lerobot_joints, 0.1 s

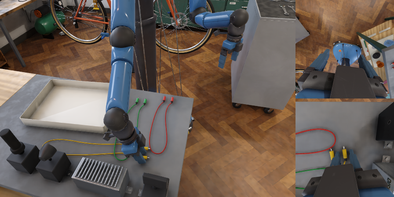R joints 40 39 36 19 -75 -94, 548 -518 876, 21 23 -95, 75 -66 0, 30. L joints -15 6 107 0 -113 15, 447 114 981, 0 0 -100, 0 -100 0, 94. Torso joints 806. Base. Camera 914 -737 1573, -59 43 -68, 61 79 -4
{"right_j1.pos": 40.0, "right_j2.pos": 38.7, "right_j3.pos": 35.6, "right_j4.pos": 18.8, "right_j5.pos": -74.6, "right_j6.pos": -93.8, "right_grip.pos": 32, "left_j1.pos": -15.4, "left_j2.pos": 5.9, "left_j3.pos": 107.4, "left_j4.pos": 0.0, "left_j5.pos": -113.3, "left_j6.pos": 15.4, "left_grip.pos": 100, "t1.pos": 806.0, "forward.pos": 0.0, "left.pos": 0.0, "turn_left.pos": 0.0}

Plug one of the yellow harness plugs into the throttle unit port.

{"right_j1.pos": 40.0, "right_j2.pos": 39.1, "right_j3.pos": 34.7, "right_j4.pos": 18.9, "right_j5.pos": -74.1, "right_j6.pos": -94.0, "right_grip.pos": 0, "left_j1.pos": -15.5, "left_j2.pos": 5.9, "left_j3.pos": 107.4, "left_j4.pos": 0.0, "left_j5.pos": -113.3, "left_j6.pos": 15.5, "left_grip.pos": 100, "t1.pos": 806.0, "forward.pos": 0.0, "left.pos": 0.0, "turn_left.pos": 0.0}
